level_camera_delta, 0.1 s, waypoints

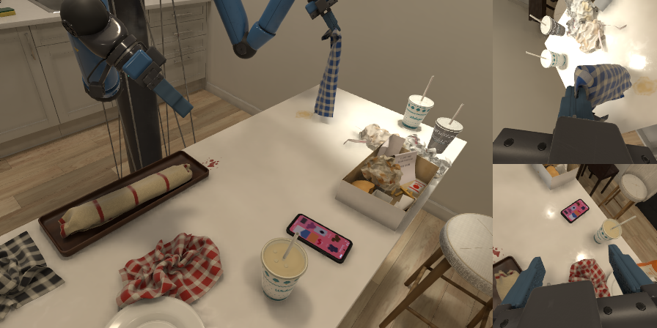R -103 322 571, 73 67 -10, 26 -42 -87, 94. L 333 297 1137, 66 72 -22, -73 68 2, 4. Base. Camera 1560, 6 63 78, 100 -9 0

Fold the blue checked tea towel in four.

R499500500 L507499534500491499498 B500499500
